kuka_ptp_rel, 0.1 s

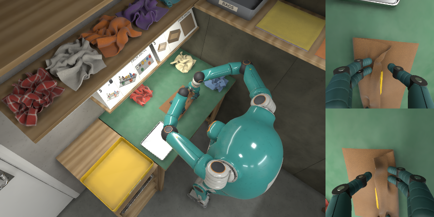R joints 62 65 -62 104 -110 76 53, 476 -265 38, 15 1 -99, -99 0 -15, 35, tips 0 -26 145, 12 25 147, -12 25 147. L joints 85 10 -73 68 -114 83 75, 482 -100 38, 15 0 -99, 99 0 15, 35, tips 0 27 145, 12 -25 146, -12 -25 147. Torso joints 478. Base. Camera 65 607 1422, 31 -41 -86, -78 -62 1

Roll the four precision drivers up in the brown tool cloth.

R: PTP_REL {A1 -0.35, A2 -0.10, A3 -0.24, A4 0.86, A5 -1.62, A6 -0.41, A7 1.17}
R: GRIP(39.5)
L: PTP_REL {A1 -0.17, A2 0.12, A3 -0.35, A4 0.60, A5 -0.78, A6 -0.30, A7 0.66}
L: GRIP(39.5)
